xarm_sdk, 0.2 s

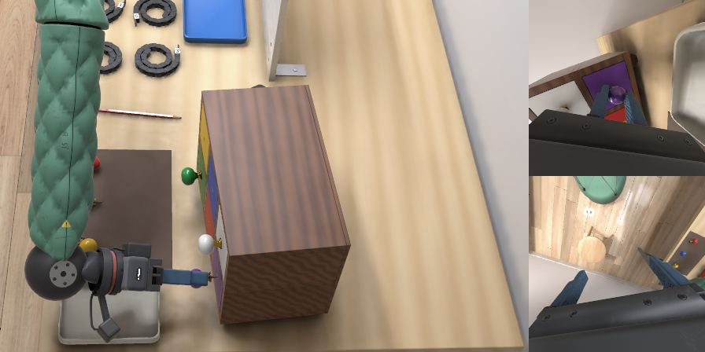R 541 47 400, 0 0 -100, 0 100 0, 110. L 982 461 72, 44 84 -31, -58 0 -82, 28. Camera 1497 41 1222, -42 43 -80, 61 79 10
right.set_servo_cartesian([540.9, 47.5, 399.9, -179.9, -0.1, -180.0])
right.set_gripper_position(850)
left.set_servo_cartesian([981.7, 460.6, 71.5, -111.1, 29.0, -38.5])
left.set_gripper_position(217)

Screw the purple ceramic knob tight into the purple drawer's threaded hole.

right.set_servo_cartesian([541.3, 47.5, 399.6, -179.9, -0.1, -180.0])
left.set_servo_cartesian([982.3, 459.5, 72.1, -109.0, 17.2, -34.1])
left.set_gripper_position(334)
